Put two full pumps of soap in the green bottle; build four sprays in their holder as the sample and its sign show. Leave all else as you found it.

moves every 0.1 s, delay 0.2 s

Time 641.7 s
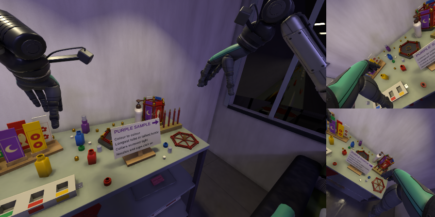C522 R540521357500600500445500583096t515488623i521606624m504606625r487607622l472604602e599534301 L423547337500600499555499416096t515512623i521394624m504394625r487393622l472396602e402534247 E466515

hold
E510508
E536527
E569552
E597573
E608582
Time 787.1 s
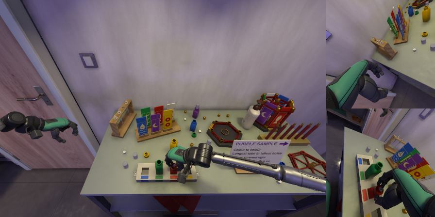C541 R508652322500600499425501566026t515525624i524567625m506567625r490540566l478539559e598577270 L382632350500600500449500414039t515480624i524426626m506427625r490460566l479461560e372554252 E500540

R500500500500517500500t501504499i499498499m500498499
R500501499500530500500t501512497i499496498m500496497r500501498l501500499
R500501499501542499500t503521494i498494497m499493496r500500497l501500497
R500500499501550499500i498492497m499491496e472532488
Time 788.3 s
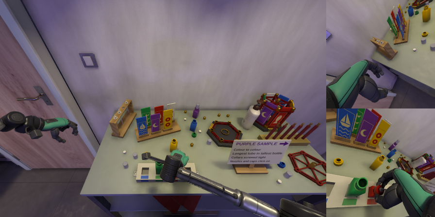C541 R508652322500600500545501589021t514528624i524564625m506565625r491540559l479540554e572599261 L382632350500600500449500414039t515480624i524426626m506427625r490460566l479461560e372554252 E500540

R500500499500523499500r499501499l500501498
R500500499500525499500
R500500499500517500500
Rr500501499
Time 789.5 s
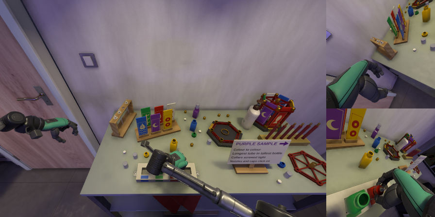C541 R508652322500600499574501567024t514526624i525565625m506566626r490542556l478542551e563602261 L382632350500600500449500414039t515480624i524426626m506427625r490460566l479461560e372554252 E500540

R501500501500458501500t500496500i500504500m500504500
R501499501500450501500i500504500m500504500r500499501l500500501e551479503
R501499501500446501500r500499504l500499504
R501499502499446501500i499502500l501497504
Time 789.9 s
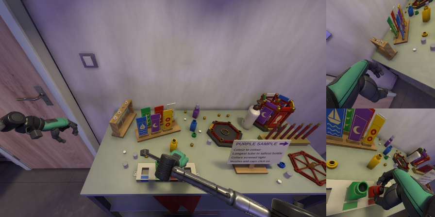C541 R508652322501600499543501590030t514524624i525568625m506569625r490542556l478542551e574599261 L382632350500600500449500414039t515480624i524426626m506427625r490460566l479461560e372554252 E500540

R500499501499445502500r500499507l500499504e539466511
R500499501499447502500
R500498502500456502500r500499505l500500502
R500497502500467502500r500500502
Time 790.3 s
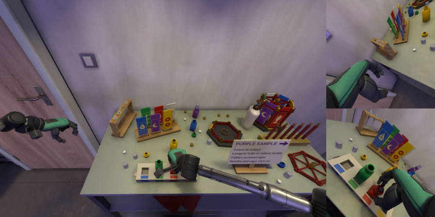C541 R508652322501600499456501590034t515522624i524572625m506571625r490541562l478540555e595583266 L382632350500600500449500414039t515480624i524426626m506427625r490460566l479461560e372554252 E500540

R500498502500481501500r500500502l500500502
Rl500500502
hold
Rl501499502
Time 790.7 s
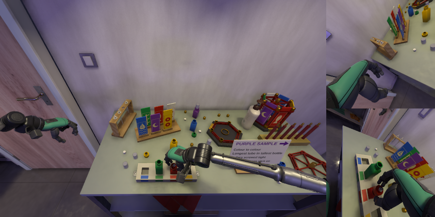C541 R508652322501600500424501565035t514522624i524572625m506571625r490540566l478540557e598577270 L382632350500600500449500414039t515480624i524426626m506427625r490460566l479461560e372554252 E500540

Rt501502500i500498500m501497500
R500499499t501504500i500495500m501495500
R501499498500500501500m500495500
R501500498500501501500i500495500m500495500
R500500499500503500500t500503501i500495500m500495500
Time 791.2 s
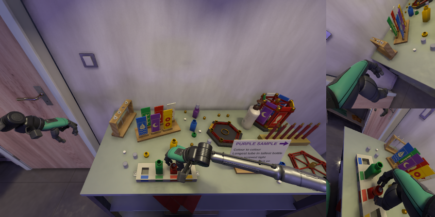C541 R508651322500600500424501565031t515523624i524570625m507569625r490540566l479539560e598577270 L382632350500600500449500414039t515480624i524426626m506427625r490460566l479461560e372554252 E500540

R500500500500504500500i500495500m500498500
R500500500500506500500t500498500i500497500m500501500
R500501499500517499500t500507498i499497499m500497498r500500499l500500499
R500501499500530499500t501514496i499495498m500493497r500500497l500500497e491519487
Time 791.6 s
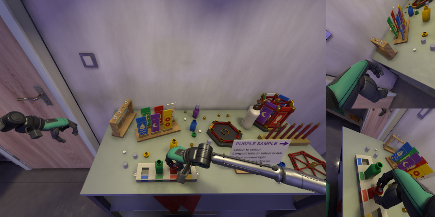C541 R508651322499600500427500568024t515525625i524564626m506565626r490540566l479539560e598578268 L382632350500600500449500414039t515480624i524426626m506427625r490460566l479461560e372554252 E500540

R500501499500542500500t502516496i499494498m499492497l501500497
R500500500501550500500t503516496i499493498r500500497
R500500499501554499500t503517495i498492497m499491497r500500497l501501497e462534490
R500500499501556499500t503517495i498491497m500490497r500500497
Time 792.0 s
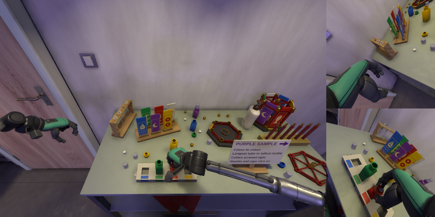C541 R508652322499600499467501594022t514528624i524564625m506565625r490540564l479539557e591589262 L382632350500600500449500414039t515480624i524426626m506427625r490460566l479461560e372554252 E500540

R500500499500556499500r500500497
R499500499500553498500r500500497l500500498e446521499
R499500498500545498500
R499500498500534499500r500501497l500500498
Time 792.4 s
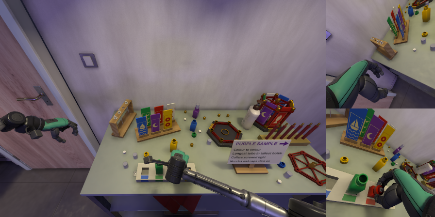C541 R508652322498600500545501589021t515528624i524564625m506564625r490540560l479540554e571600260 L382632350500600500449500414039t515480624i524426626m506427625r490460566l479461560e372554252 E500540

R500500498499519499500
R500500499
Rr499501499l500501499
R500500499500500500500
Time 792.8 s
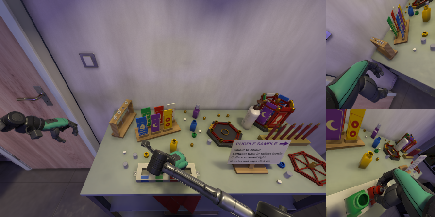C541 R508652322500600500577501563021t515528624i524564625m506564625r491541557l479540552e561603260 L382632350500600500449500414039t515480624i524426626m506427625r490460566l479461560e372554252 E500540

hold
Rt501513496i499493498m500493497r500501499
R500500500500498500500t500504499i500498499m500498499r501500500
R500500500500497500500t500499500i500501500m500501500
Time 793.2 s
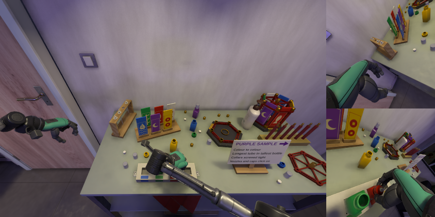C541 R508652322500600500577500563021t515528624i524564625m506564625r490542557l478541551e561603260 L382632350500600500449500414039t515480624i524426626m506427625r490460566l479461560e372554252 E500540

R500500500500496500500t500499500i500502500r500499500
R500500500500494500500t500498500i500502500m500502500
R501500501500484501500t500498500i500502500m500502500
R501500501500471501500t500495500i500505500m500507500r500500502l500499501e533492502
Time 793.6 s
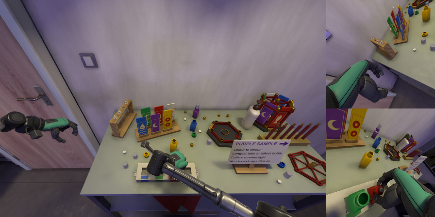C541 R508652322500600500573500568025t515525624i524566625m506566625r490541557l479541551e562602260 L382632350500600500449500414039t515480624i524426626m506427625r490460566l479461560e372554252 E500540

R501500501500458500500i500505500r500500504
R501500501500449501500t500498500r500499503l500499505
R501499501500446501500m500501500r500499506e551473504
R501499501500445501500
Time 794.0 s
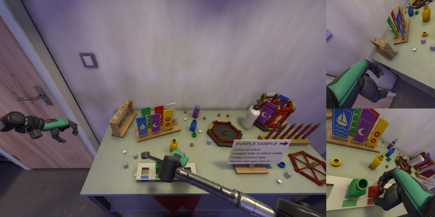C541 R508652322500600500525500597035t515521624i524571625m506572625r490541560l478540553e579597261 L382632350500600500449500414039t515480624i524426626m506427625r490460566l479461560e372554252 E500540

R500499501499445501500
R500498502499447501500r500500502l500500502e530464516
R500498502500456502500r500500502
R501498502500467502500
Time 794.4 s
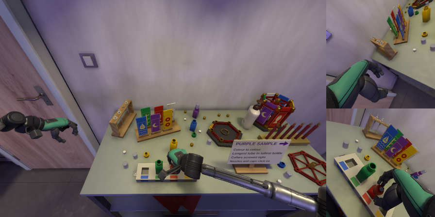C541 R508652322501600499448501585035t515522624i524572625m506572625r490540564l478540557e595583265 L382632350500600500449500414039t515480624i524426626m506427625r490460566l479461560e372554252 E500540

R500499502500482501500l501500502
R500498502500494501500
hold
R500499500500500500500
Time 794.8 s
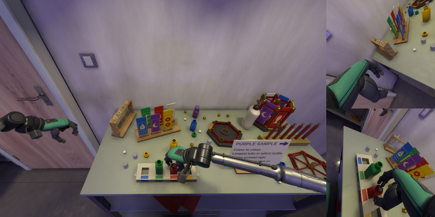C541 R508652322500600500424500565035t515522624i524572625m506572625r490540566l479539559e598577269 L382632350500600500449500414039t515480624i524426626m506427625r490460566l479461560e372554252 E500540

R500500500t500502500i500499500m500497500
R500501499t500504500i500496500m500495500
R500501497m500495500
R500500498500501500500t500503501i500496501m500495500
R500499499500503500500t500503501i500496501m500495500
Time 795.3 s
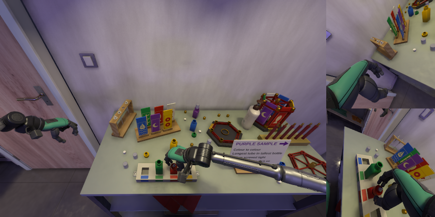C541 R508652322500600500424500565030t515524624i524570625m506569625r490540566l479539559e598577269 L382632350500600500449500414039t515480624i524426626m506427625r490460566l479461560e372554252 E500540

R500499500500504500500t500503500i500496500m500495500
R500500500500506500500t500500499i500493500m500500499
R500501499500516499500t500500499i500493499m500501499
R500501499500529499500t500509498i499497499m500496498
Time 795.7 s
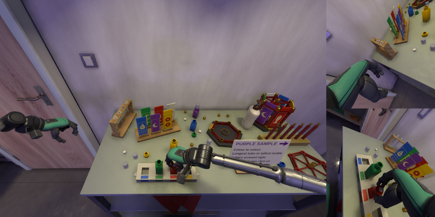C541 R508652322500600500427500568025t515525625i524565626m506565626r490540566l479539559e598578268 L382632350500600500449500414039t515480624i524426626m506427625r490460566l479461560e372554252 E500540

R500501499501541499500t502520495i498494497m500490497r500501498l500500498e483527486
R500499500500491500500t503529491i498490496m499486495r500500497
R500499500t504528491i498487496m499485495l500500497
Rr500500497
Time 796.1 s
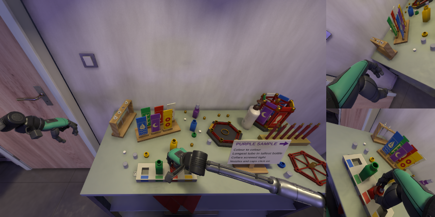C541 R507652321500600499457501590021t514528624i524563625m506565625r490540565l479540559e596583266 L382632350500600500449500414039t515480624i524426626m506427625r490460566l479461560e372554252 E500540

Rm500485494r500500497l501501498
Rr500500497l501501498
Rt501520494i498490497m500489496l500500498
R500499500500499500500t500508498i499496499m500495498r499500500l500499500
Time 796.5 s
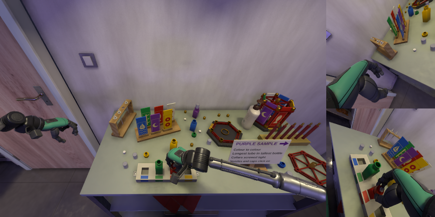C541 R508652322500600499437501577020t516529624i524563625m506564626r491540561l479540556e597581266 L382632350500600500449500414039t515480624i524426626m506427625r490460566l479461560e372554252 E500540

R501500500500497500500t500499500i500501500m499500500r500500502l500499501
R501500500500496500500i500501500m500501500
R500500500500496500500t500499500i500502500m500502500l500500501
R500500500500494500500t500498500i500502500m500502500
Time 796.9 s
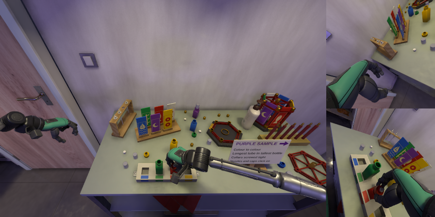C541 R508652322500600499435501576023t516527625i524565626m505565626r490540562l479539555e597580267 L382632350500600500449500414039t515480624i524426626m506427625r490460566l479461560e372554252 E500540

R500499500500493500500t499496500i500505500m500505500
R500499500500492500500t499494499i500507499m500507499r500500502l500500502
R500499501500492500500t499496500i499505500m501505500
Rm501502500
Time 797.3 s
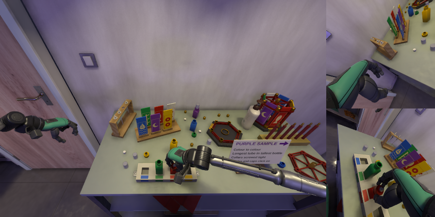C541 R508652322500600500428501570030t516524625i524569626m505569626r491540562l479539556e598578268 L382632350500600500449500414039t515480624i524426626m506427625r490460566l479461560e372554252 E500540

Rr499500502l500500502
Rt500501500
hold
Rt500503500i500497500m500497500r500501501
R500500500500499501500t500505500i500494500m500494500
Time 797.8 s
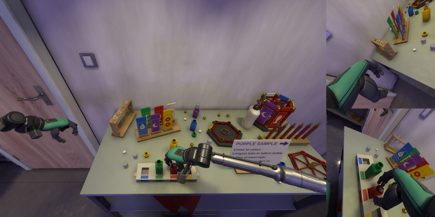C541 R508652322500600500425501566036t515521624i524572626m506573626r490540566l478539559e598577269 L382632350500600500449500414039t515480624i524426626m506427625r490460566l479461560e372554252 E500540

Rt500505500i500494500
R500500500500501500500t500505500i500493500m500494500
R500500500500503500500t500504500i500493500m500494500
R500500500500504500500t499500500i500498500m500494500
R500500499500505500500t500509498i499495498m500496498r500500499
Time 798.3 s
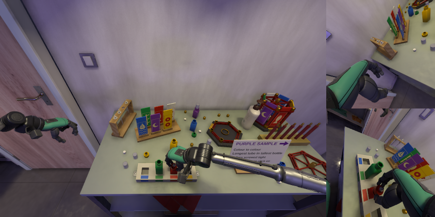C541 R508652322500600500425500566025t515526625i524566626m506566626r490540566l478539559e598577269 L382632350500600500449500414039t515480624i524426626m506427625r490460566l479461560e372554252 E500540

R500501499500513500500t502520494i499491497m500493496r500500497l501500498
R500501499500524500500t503530489i498487495m499489494
R500501499500536500500t503528490r500500497l501500497
R500501499500545499500t504527490i498486495m499486494r500500497
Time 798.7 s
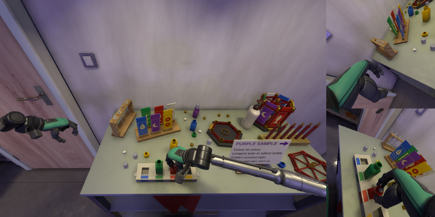C541 R508652322500600500436500577022t515527624i524564626m507565625r490540565l479539558e597582266 L382632350500600500449500414039t515480624i524426626m506427625r490460566l479461560e372554252 E500540

R500500500501549499500t504526491l501500498e468530489
R500500500501549499500r500500497l500500498
R500500499500543499500
R500501499500534499500t505527490r500500497l500500498
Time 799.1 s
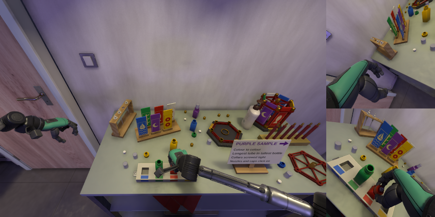C541 R508652322499600500495500600020t514528624i525563625m506564625r490540561l479540556e585594260 L382632350500600500449500414039t515480624i524426626m506427625r490460566l479461560e372554252 E500540

R500501499500527499500
R500500499500523499500r500501497l500501498e476508502
R500500499500521499500
R500500499500521499500
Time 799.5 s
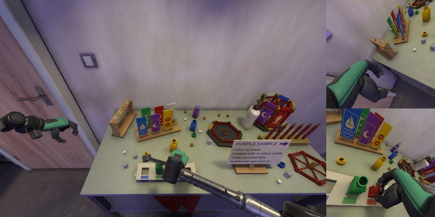C541 R508652323499600500542500591020t514529624i525564625m506565625r490540559l479540553e573600259 L382632350500600500449500414039t515480624i524426626m506427625r490460566l479461560e372554252 E500540

R500501499499521500500i497485495r500501499l500501499
R500501499499520500500
R500500498500514499500
Rt505526490r499501499l500501499
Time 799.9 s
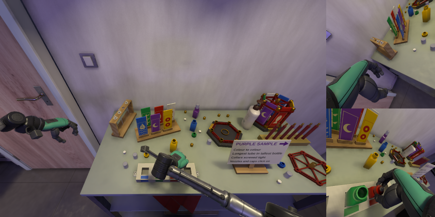C541 R508652323499600500568501573020t515529624i525563625m506564625r490541557l478541552e563603259 L382632350500600500449500414039t515480624i524426626m506427625r490460566l479461560e372554252 E500540

hold
hold
R500501500500498500500t503516495i498491497m500492497
R500501500500497500500t500503500i500498500m500499500
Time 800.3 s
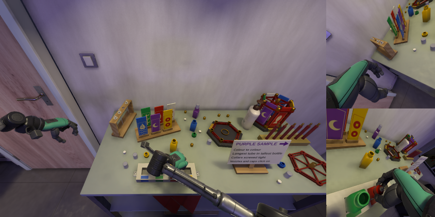C541 R508652322500600500574500567020t515529624i525564625m506564625r490542556l478542551e562603259 L382632350500600500449500414039t515480624i524426626m506427625r490460566l479461560e372554252 E500540

R500500500499496500500t499499500i500501500m500501500
R500500500499494501500t500499500i500501500m500502500
R500501500500484501500t500499500i500502500m500502500
R501501501500471500500t500498500i500502500m500502500e532492502
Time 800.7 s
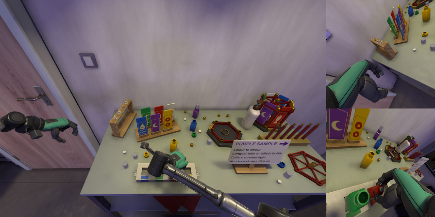C541 R508652323500600500571500570024t515526624i525565626m506566626r490542556l478542551e563603259 L382632350500600500449500414039t515480624i524426626m506427625r490460566l479461560e372554252 E500540

R501500501500459500500t500494500i499507500m500506500r501498502l501498502
R501499501500452501500t500495500r501498506l500499503
R500499501500448501500t500497500i499504500r500500505l500499504e549473505
R500499501500447501500m500501500r500500504l500499503
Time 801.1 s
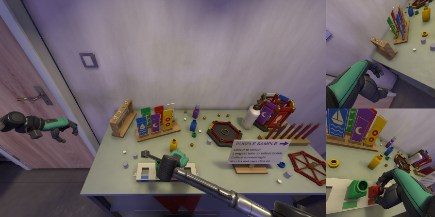C541 R508652322500600500531500595032t515523624i525570626m506570626r490541557l478541552e579597260 L382632350500600500449500414039t515480624i524426626m506427625r490460566l479461560e372554252 E500540

R501499501499447501500l501498504
R500499501499448501500r500500502l501499504
R500498502500457502500r500500502l501499503e520468519
R500497503500468502500r500500502
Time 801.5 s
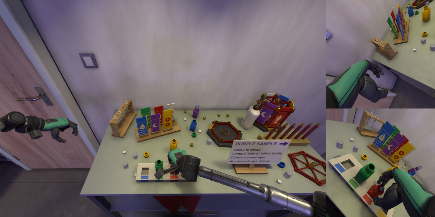C541 R508653322501600499456501590036t515521624i524572626m506573626r490541562l478539557e595585264 L382632350500600500449500414039t515480624i524426626m506427625r490460566l479461560e372554252 E500540

R501497502500482501500r500500502l500500501
Rr500500502l500500501
R500500500500499501500
hold
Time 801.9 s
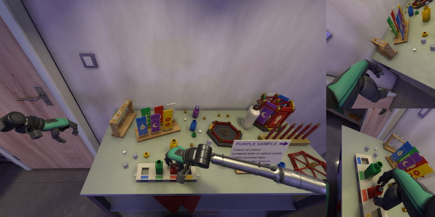C541 R508652322500600500425500566036t515521624i524572626m506572626r490541564l479539559e598577269 L382632350500600500449500414039t515480624i524426626m506427625r490460566l479461560e372554252 E500540

hold
R499499499t500503500i500496500m500497500
R499499498t500505500i500494500m500494500
Ri500494500
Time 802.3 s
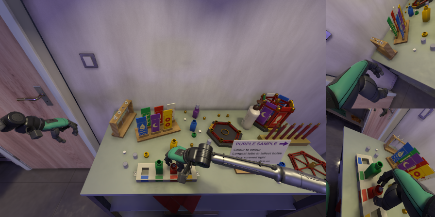C541 R508652322499600500425500566035t515522624i524572626m506572626r490541565l479539560e598577269 L382632350500600500449500414039t515480624i524426626m506427625r490460566l479461560e372554252 E500540

R500500499500500499500t500504500i500494500m500494500
Rt500504500i500494500m500494500
Rt500499500i500496500m500494500
Rt500505499i499496499m500498499
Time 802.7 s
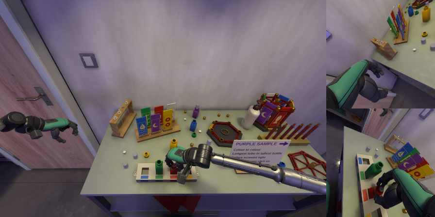C541 R508652322500600500425500566024t515525625i524565626m506565626r490541565l479539560e598578269 L382632350500600500449500414039t515480624i524426626m506427625r490460566l479461560e372554252 E500540

Rt501517495i498492497m500494496r500500498l500501498
R501500500499501500500t502527491i498489496m500491495r500500497l501500497
R501500500500509500500t503528491i498487496m500489495
R500500500500517500500i498486495m500488495r500500497l501501497
